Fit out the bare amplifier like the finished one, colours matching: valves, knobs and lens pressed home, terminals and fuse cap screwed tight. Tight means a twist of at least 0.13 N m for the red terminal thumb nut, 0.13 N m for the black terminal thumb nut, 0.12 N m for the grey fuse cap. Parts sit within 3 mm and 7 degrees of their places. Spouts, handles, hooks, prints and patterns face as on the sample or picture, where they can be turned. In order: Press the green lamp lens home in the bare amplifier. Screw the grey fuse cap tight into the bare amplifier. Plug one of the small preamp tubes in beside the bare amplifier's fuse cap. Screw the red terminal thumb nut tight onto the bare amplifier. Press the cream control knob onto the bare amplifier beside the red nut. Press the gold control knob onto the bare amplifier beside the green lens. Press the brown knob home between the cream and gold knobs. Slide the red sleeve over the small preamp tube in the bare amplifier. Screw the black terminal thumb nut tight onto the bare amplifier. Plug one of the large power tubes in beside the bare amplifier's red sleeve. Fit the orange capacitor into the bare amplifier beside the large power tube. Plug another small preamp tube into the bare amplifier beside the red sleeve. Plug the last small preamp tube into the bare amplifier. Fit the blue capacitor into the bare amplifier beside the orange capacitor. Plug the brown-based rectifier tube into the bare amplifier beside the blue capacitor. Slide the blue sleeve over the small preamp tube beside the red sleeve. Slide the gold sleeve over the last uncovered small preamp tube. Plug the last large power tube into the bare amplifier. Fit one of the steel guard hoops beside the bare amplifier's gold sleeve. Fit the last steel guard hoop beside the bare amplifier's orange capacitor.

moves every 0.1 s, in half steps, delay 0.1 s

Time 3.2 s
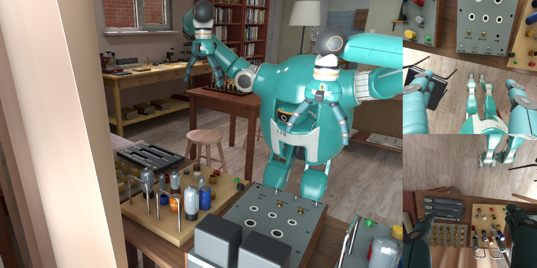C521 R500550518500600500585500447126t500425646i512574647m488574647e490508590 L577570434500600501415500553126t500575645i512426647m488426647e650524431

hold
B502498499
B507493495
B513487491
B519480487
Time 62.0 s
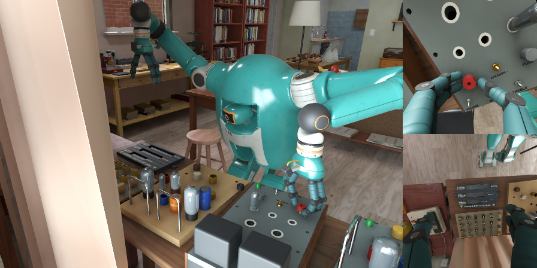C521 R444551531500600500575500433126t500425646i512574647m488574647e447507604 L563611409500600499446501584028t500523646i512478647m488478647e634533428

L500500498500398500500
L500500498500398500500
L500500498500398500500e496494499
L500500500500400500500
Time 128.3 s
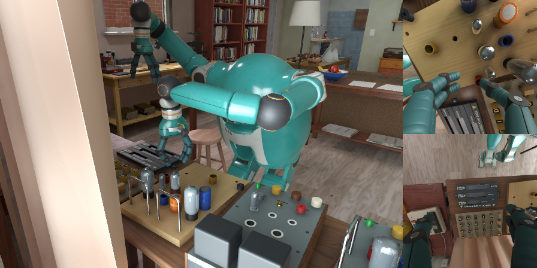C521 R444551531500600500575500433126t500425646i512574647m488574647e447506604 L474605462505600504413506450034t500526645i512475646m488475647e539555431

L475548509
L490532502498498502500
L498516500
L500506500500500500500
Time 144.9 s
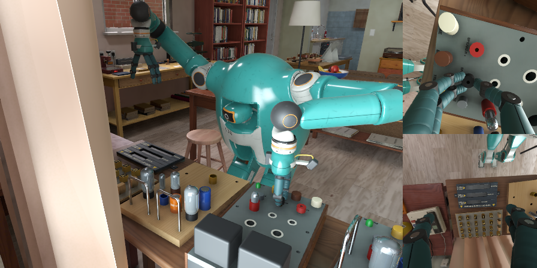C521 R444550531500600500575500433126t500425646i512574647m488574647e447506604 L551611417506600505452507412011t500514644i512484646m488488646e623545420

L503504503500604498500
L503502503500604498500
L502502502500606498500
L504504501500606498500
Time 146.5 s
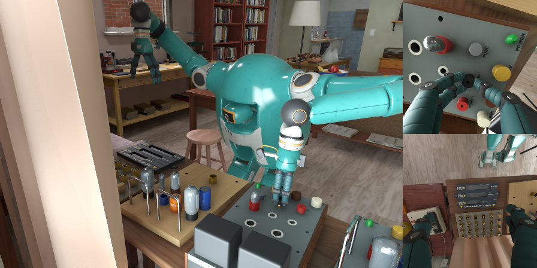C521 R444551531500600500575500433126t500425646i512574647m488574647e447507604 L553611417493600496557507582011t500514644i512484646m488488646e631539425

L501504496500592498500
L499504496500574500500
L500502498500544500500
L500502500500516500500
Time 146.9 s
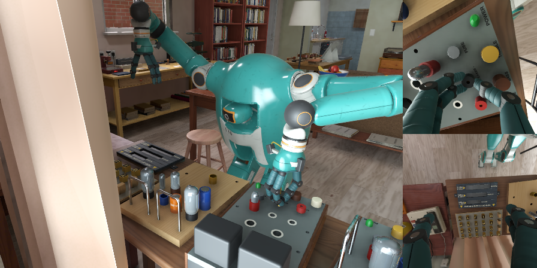C521 R444551531500600500575500433126t500425646i512574647m488574647e447507604 L553611417492600500591507540011t500514644i512484646m488488646e631540425

L500504500
hold
L500500500500500500500
hold
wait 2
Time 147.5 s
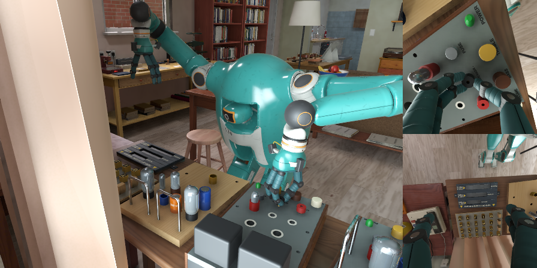C521 R444551531500600500575500433126t500425646i512574647m488574647e447507604 L553611417492600500592507539011t500514644i512484646m488488646e631540425

L500502500500502498500t500475487i500524488m500518492
L498502500501504496500t500489496i500511496m500508497
L498502500501502496500t500501500i500499500m500499500
L498500500501500496500t500502500i500498500m500498500
L497500503501498494500t500502500i500497500m500498500
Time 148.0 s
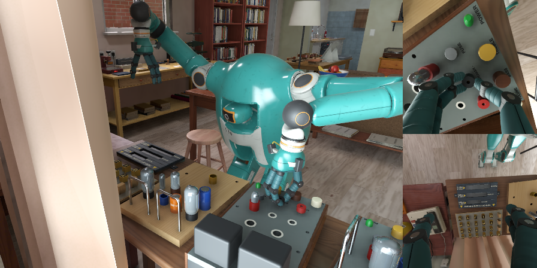C521 R444551531500600500575500433126t500425646i512574647m488574647e447506604 L553611417495600500593505537013t500515645i512483646m488487646e630540424

L497500503501490494500t500503500i500496500m500497500
L497500503501466496500t500505500i500495500m500493500
L498500502500440500500t500506500i500497500m500492500
L498500500500418502500t500504500m500492500
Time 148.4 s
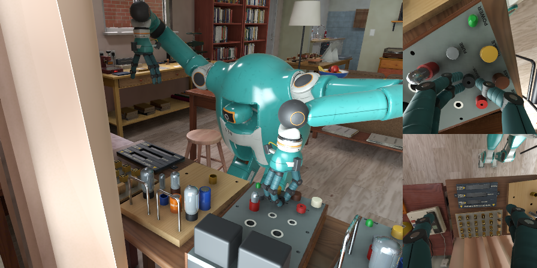C521 R444551531500600500575500433126t500425646i512574647m488574647e447507604 L552611417499600501585501553023t500520645i512478646m488482646e627542422

L500500500500404500500m500497500
L500500500500400500500i500500501
L498500500500398502500
L498500500500398502500t500500501
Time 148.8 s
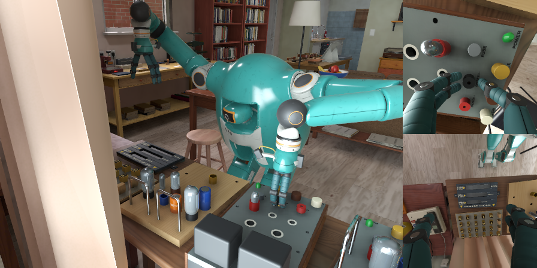C521 R444551531500600500575500433126t500425646i512574647m488574647e447507604 L552611417499600500538501592029t500523645i512478646m488477646e627543422

L498500500500398502500m500501500e494494499
L500500500500398500500
L500500498500398500500
L498502498500398502500
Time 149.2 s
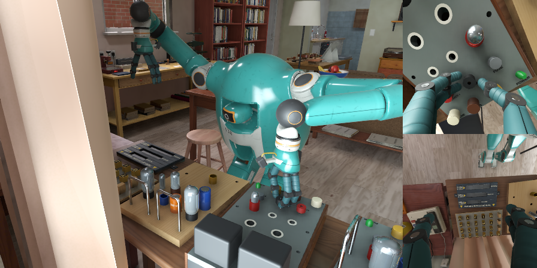C521 R444551531500600500575500433126t500425646i512574647m488574647e447506604 L552610417499600499463501593029t500523646i512478647m488477646e627542422

L498500500500398502500
L500500500500398500500
L500500498500398500500
L500500498500398500500
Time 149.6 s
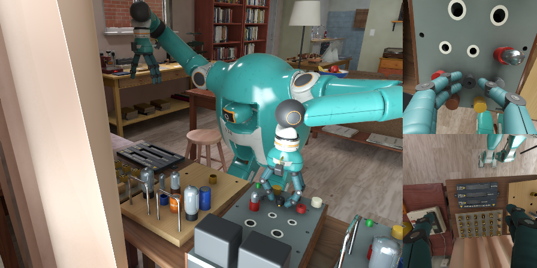C521 R444551531500600500575500433126t500425646i512574647m488574647e447506604 L552611417500600499409501542028t500523646i512478647m488478646e626543422

L500500500500398502500
L500500500500398502500e496494501
L502500498500398500500
L500498498500398500500
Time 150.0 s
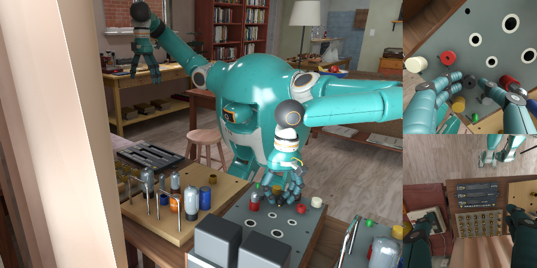C521 R444551531500600500575500433126t500425646i512574647m488574647e447507604 L552611417501600500406501467028t500523646i512478647m488478646e626543421

L500500500500398502500
L502500500500398502500
L502500500500398500500
L500500500500398500500
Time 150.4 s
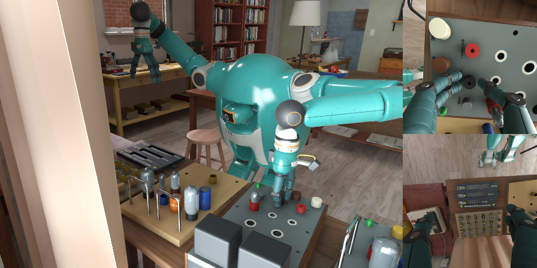C521 R444551531500600500575500433126t500425646i512574647m488574647e447507604 L552610417501600501464501407028t500523646i512478647m488478646e626543421

L500502500500398500500e498494500
L502500500500398502500
L502500500500398502500
L502502502500398500500
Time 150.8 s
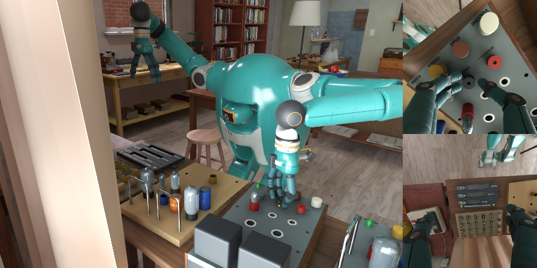C521 R444551531500600500575500433126t500425646i512574647m488574647e447506604 L552611417500600501530501405028t500523646i512478647m488478646e626542422

L500500500500400500500
L500498500500410502500
L500500502500428502500
L500500502500458500500
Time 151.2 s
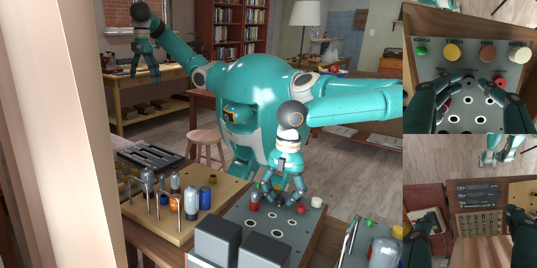C521 R444551531500600500575500433126t500425646i512574647m488574647e447507604 L552611417500600501586501450028t500523646i512478647m488478646e627542422

L500500500500486500500
hold
hold
Lt500495500i500505500m500503501
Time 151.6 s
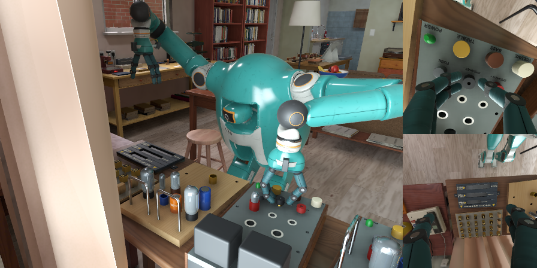C521 R444551531500600500575500433126t500425646i512574647m488574647e447507604 L552611417499600501594501467028t500523646i512478647m488478646e627542422

Lt500494500m500504501
Lt500494500i500506500m500504500
Lt500494500i500506500m500506500
Lt500499500i500506500m500506500
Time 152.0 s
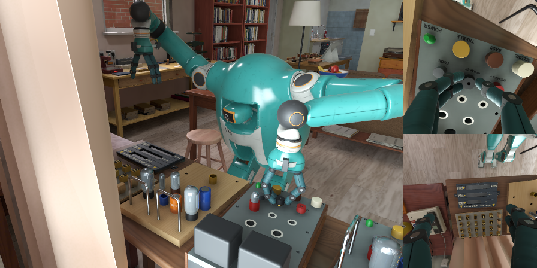C521 R444551531500600500575500433126t500425646i512574647m488574647e447507604 L552611417499600501594501466018t500518646i512483647m488482647e627542422

Li500506500
Lt500492497i500505498m500505498
Lt500478490i500514494m500513494
Lt500467482i500523488m500522489
Lt500465479i500526486m500525487
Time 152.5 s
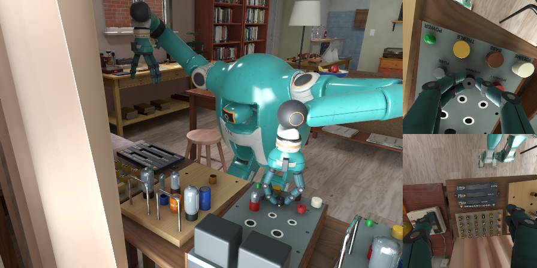C521 R444551531500600500575500433126t500425646i512574647m488574647e447507604 L552611417499600501594501466013t500516646i512486647m488485647e627542422

L500498500500504500500t500467480
L498498500500530500500m500525488
L498498498500560500500i500525487
L500498498500582498500
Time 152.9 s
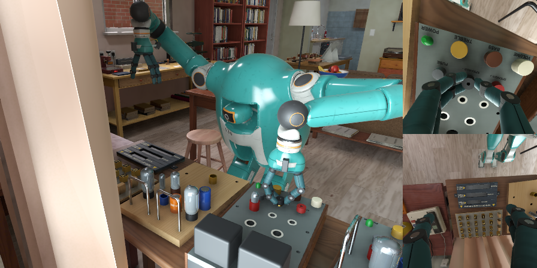C521 R444551531500600500575500433126t500425646i512574647m488574647e447507604 L553611417500600502588501452011t500514645i512487646m488485646e627542422

L500498498500596498500e498498498
L498498498500602498500
L500498500500604500500
L500498500500604500500
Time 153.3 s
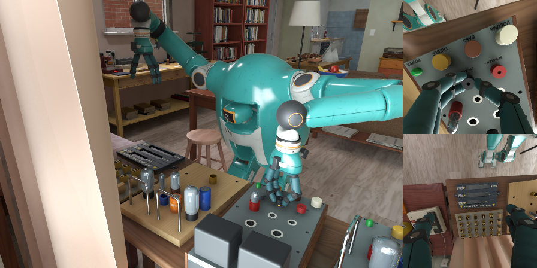C521 R444551531500600500575500433126t500425646i512574647m488574647e447507604 L552611417501600502544501410011t500514645i512487646m488485646e626542422

L500498500500604498500
L500498500498604498500
L500498500498604498500e498494500
L500498500500604498500
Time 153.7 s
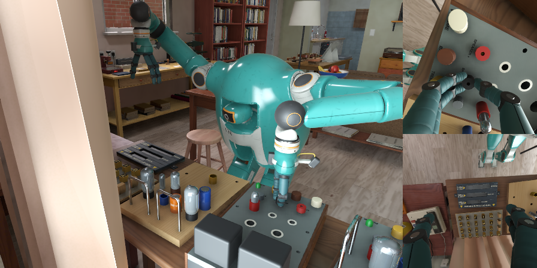C521 R444551531500600500575500433126t500425646i512574647m488574647e447507604 L552611416501600501468501405011t500514645i512487646m488485646e626543421

L500498500500602498500
L502498500500604500500
L502498500500604500500
L502498500500604498500
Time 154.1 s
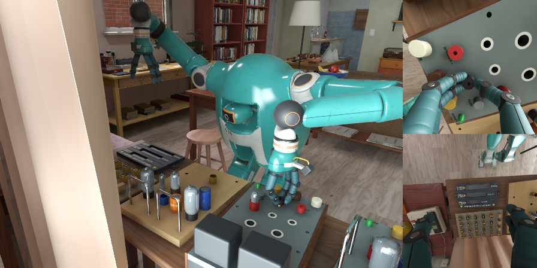C521 R444551531500600500575500433126t500425646i512574647m488574647e447507604 L552611417501600500410501456011t500514645i512487646m488485646e625543421

L502498498498604498500
L502498498498604500500
L502498498500602500500e505494503
L502498498500602498500
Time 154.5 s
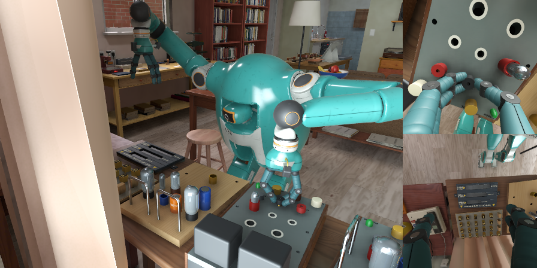C521 R444551531500600500575500433126t500425646i512574647m488574647e447507604 L551611417500600499409501541011t500514645i512487646m488485646e626543421

L502498498498604498500
L502498498498604500500
L501498496500604500500
L501498496500602500500
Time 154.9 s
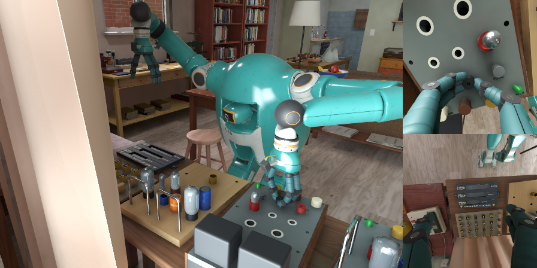C521 R444551531500600500575500433126t500425646i512574647m488574647e447506604 L552611418500600499455501589011t500514645i512487646m488485646e626543422

L501498496500604500500e503490503
L501498496498604498500
L501498496498602498500
L501498496500602500500
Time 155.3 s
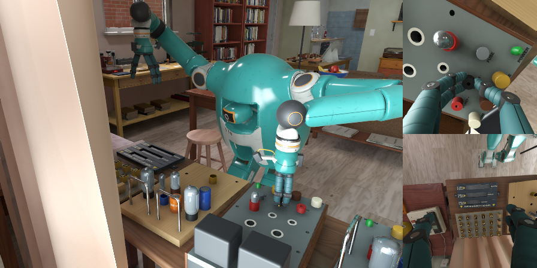C521 R444551531500600500575500433126t500425646i512574647m488574647e447507604 L552611418499600500531501595011t500514645i512487646m488486646e627542422

L499498496500602500500
L499498496500590500500
L499498496500574500500
L499498496500544500500
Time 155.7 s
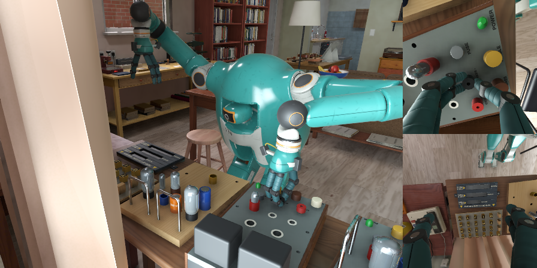C521 R444551531500600500575500433126t500425646i512574647m488574647e447507604 L552611417499600501587500550011t500514645i512487646m488486646e627543422

L498498498
hold
hold
L498498498498502500500t500483493i500513495m500513495
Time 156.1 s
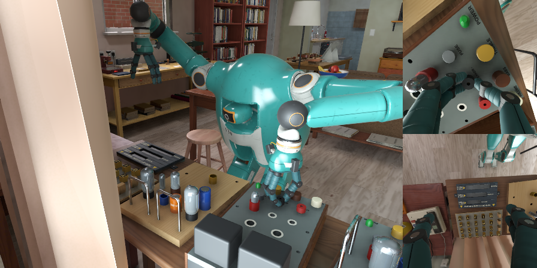C521 R444551531500600500575500433126t500425646i512574647m488574647e447507604 L553611417499600501595500532011t500514645i512487646m488486646e627543422

L498498498498504500500t500500499i500501500m500501500
Lt500501500i500499500m500499500
L500498498t500502500i500497500m500497500
L500498498500498502500t500502500i500496500m500496500
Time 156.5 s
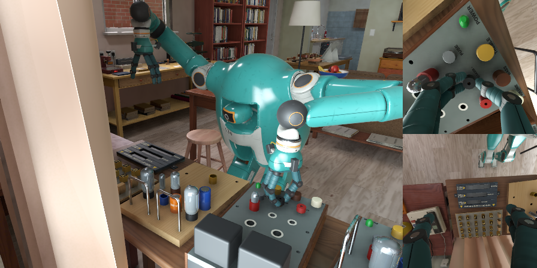C521 R444551531500600500575500433126t500425646i512574647m488574647e447507604 L552611417499600500595501530016t500518646i512485647m488484647e627543422

L500498498498490502500t500505500i500493500m500494500
L500500500498464500500t500506499i500493500
L500500500500438500500i500495500
L500500502500418502500t500502500i500498500
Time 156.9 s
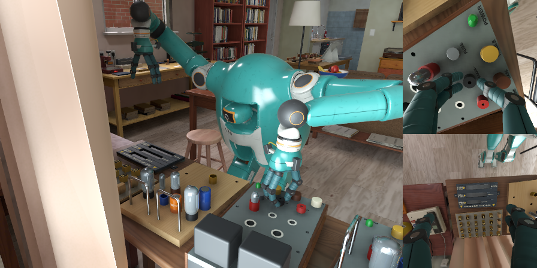C521 R444551531500600500575500433126t500425646i512574647m488574647e447507604 L552611417498600499588502547027t500523645i512479647m488479647e628543422

L500500502500404502500e498496500
L498500502500398500500
L498500500500398500500
L498502500500398502500
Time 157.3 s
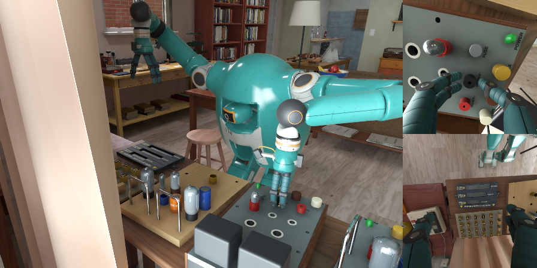C521 R444551531500600500575500433126t500425646i512574647m488574647e447506604 L552611417499600498526502596029t500524645i512478647m488478647e627543422

L498500500500398502500
L498500500500396502500e496494499
L500500500500396502500
L500500500500396502500
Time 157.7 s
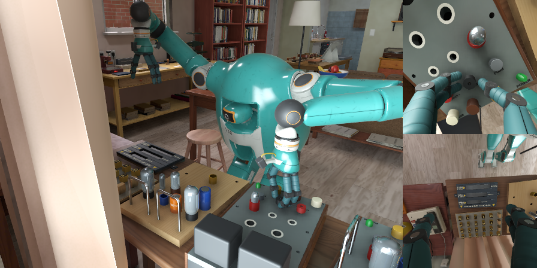C521 R444551531500600500575500433126t500425646i512574647m488574647e447506604 L552611417500600498460502592029t500524645i512478647m488478647e626543422

L500500500500398500500
L498500498500398500500
L498500498500398502500
L500500498500396502500
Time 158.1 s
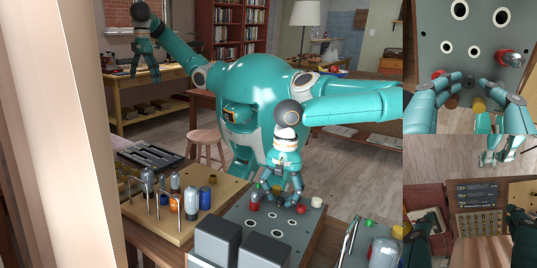C521 R444551531500600500575500433126t500425646i512574647m488574647e447506604 L551611417501600499407502538029t500524645i512478647m488478647e625543421

L502500498500398502500
L500500498500398500500
L500500498500396500500e498494500
L500500500500398502500
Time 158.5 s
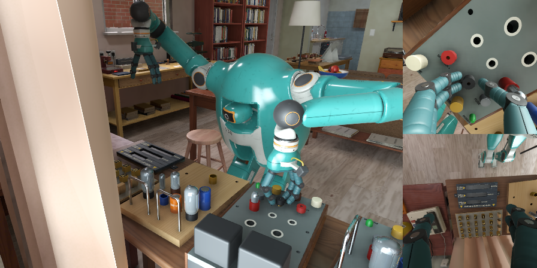C521 R444551531500600500575500433126t500425646i512574647m488574647e447506604 L552611417502600500407502462029t500524645i512478647m488478647e625544421

L502498500500398502500
L502500500500398500500
L502500498500396500500
L500500500500396502500
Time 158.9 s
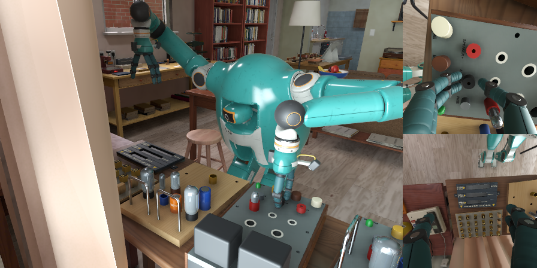C521 R444551531500600500575500433126t500425646i512574647m488574647e447507604 L552611417501600501460502408029t500524645i512478647m488478647e625543421

L500500500500398502500
L502500500500398500500
L502500500500396500500e505490503
L502500502500398502500
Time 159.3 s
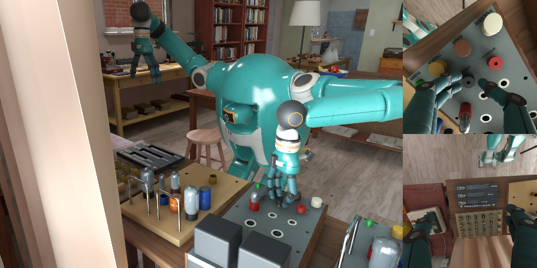C521 R444551531500600500575500433126t500425646i512574647m488574647e447507604 L552611416500600502545501411029t500524645i512478647m488478647e626542422

L500500502500400502500
L500502502500410500500
L500500500500426500500
L500500500500458500500
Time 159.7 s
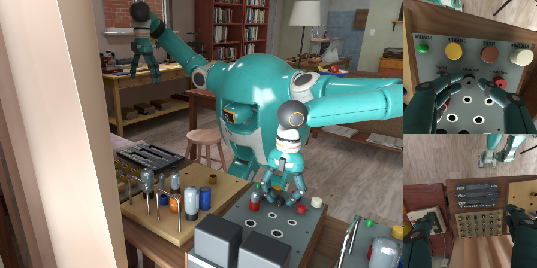C521 R444551531500600500575500433126t500425646i512574647m488574647e447507604 L552611417499600501591501458029t500524645i512478647m488478647e627542422

L502500500500486500500
hold
hold
Lt500496500i500504500m500504500
Lt500495500i500505500m500505500
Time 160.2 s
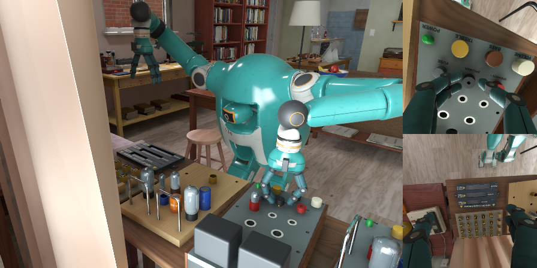C521 R444551531500600500575500433126t500425646i512574647m488574647e447507604 L552611417499600501593501464029t500524645i512478647m488478647e627541422

Lt500495500i500505500m500505500
Lt500495500i500505500m500505500
Lt500495500i500505500m500505500
Lt500495500i500505500m500505500
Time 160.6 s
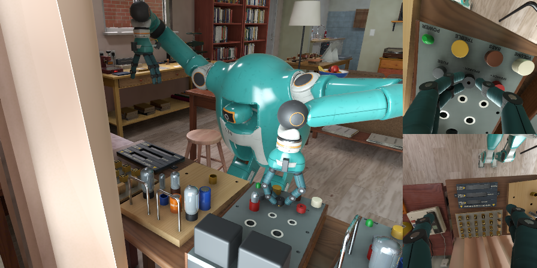C521 R444551531500600500575500433126t500425646i512574647m488574647e447507604 L552611417499600501593501464017t500518646i512483647m488483647e627541422

Lt500500499i500501500m500505500
Lt500493497i500506498m500505498
Lt500480491i500515494m500514494
L500500500t500470484i500524489m500522489
L500498500500504500500t500476488i500519491m500517492
L498498500500530500500i500519491m500517492
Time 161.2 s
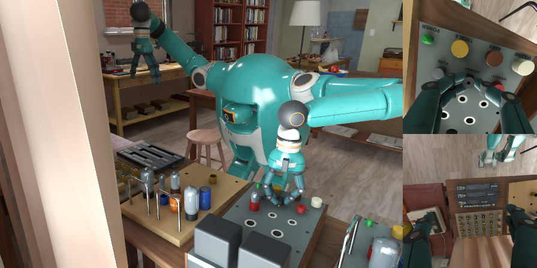C521 R444551531500600500575500433126t500425646i512574647m488574647e447507604 L552611417499600501593501464011t500515645i512486647m488487646e627541422

L498498500500560500500
L498498500500582500500
L498498500500596500500t500475487i500520491m500518492
L498498500500602500500
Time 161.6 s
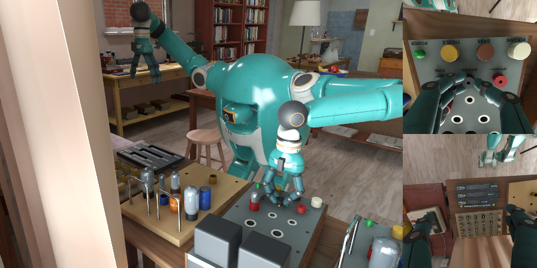C521 R444551531500600500575500433126t500425646i512574647m488574647e447507604 L552611417499600502572502431011t500515645i512486646m488487646e627542422

L498498500500602498500t500472484i500523489m500521490e493498497
L498498502500604498500t500470482i500525487m500523488
L500498502500604498500t500469481i500526487m500524488
L500498502500604500500
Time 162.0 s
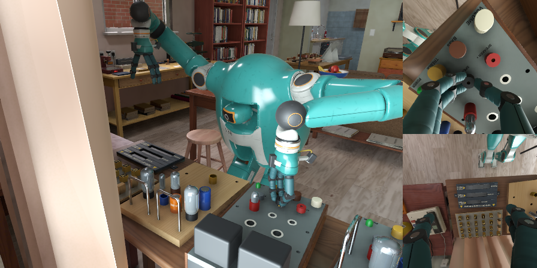C521 R444551531500600500575500433126t500425646i512574647m488574647e447507604 L552611416501600502504502400011t500514645i512486646m488487646e626542421

L500498502500602498500
L502498502500602498500
L502498502500604498500
L502498502500602500500
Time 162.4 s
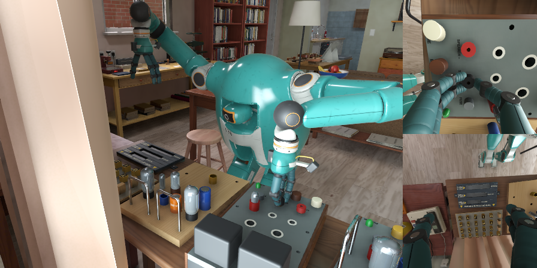C521 R444551531500600500575500433126t500425646i512574647m488574647e447507604 L551611417502600501426502433010t500514645i512486646m488487646e625544421

L504498501500602500500e503490503
L504498501498604498500
L504498499498602498500
L504498499500602498500
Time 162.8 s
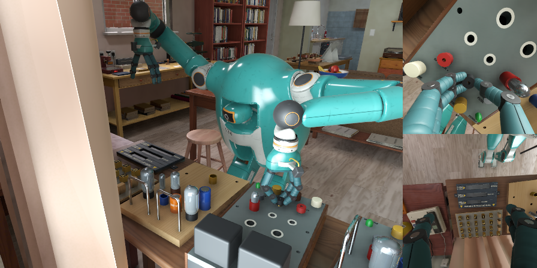C521 R444551531500600500575500433126t500425646i512574647m488574647e447506604 L551611417502600499400502505010t500514645i512486646m488488646e625543421

L506498499500602498500
L505498497500602500500
L505498497500602500500
L503498497498602498500
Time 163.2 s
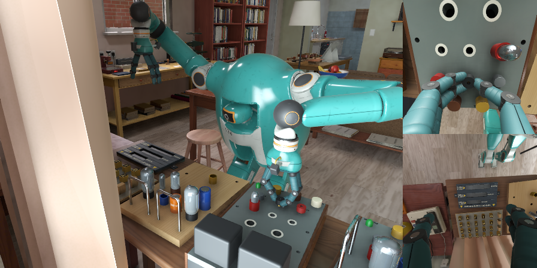C521 R444551531500600500575500433126t500425646i512574647m488574647e447506604 L552611418501600499425501566010t500514645i512486646m488488646e626543421

L503498495498604498500
L503498495500604498500e505494503
L503498495500602498500
L501498494500602500500
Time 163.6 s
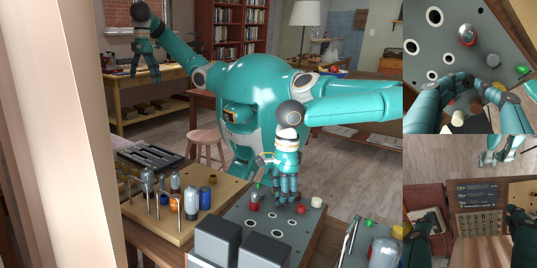C521 R444551531500600500575500433126t500425646i512574647m488574647e447507604 L552611418500600499503501600010t500514645i512486646m488488646e627543422

L501498494500602500500
L501498494498602500500
L499498496498600500500
L499498496498590500500e500494502
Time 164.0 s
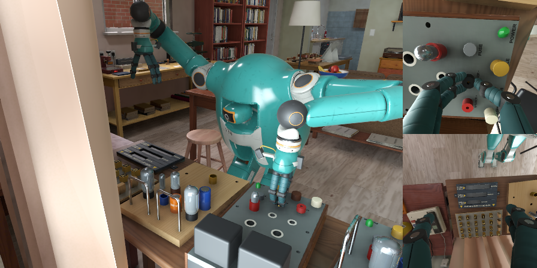C521 R444551531500600500575500433126t500425646i512574647m488574647e447507604 L553611417499600500564501577010t500514645i512486646m488488646e627543422

L499498496500574500500
L497498497500544500500
hold
hold
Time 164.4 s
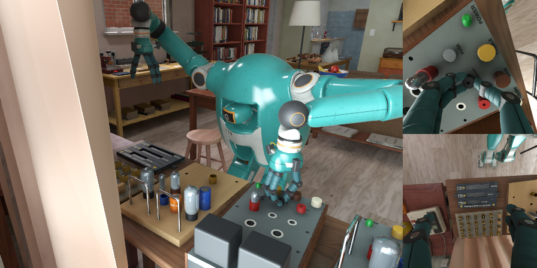C521 R444551531500600500575500433126t500425646i512574647m488574647e447507604 L553611417498600501595501532010t500514645i512486646m488488646e628542422

hold
L498498498498502500500t500483493i500514495m500513495
L498498498498504500500t500499500i500501500m500501500
Lt500501500i500499500m500499500
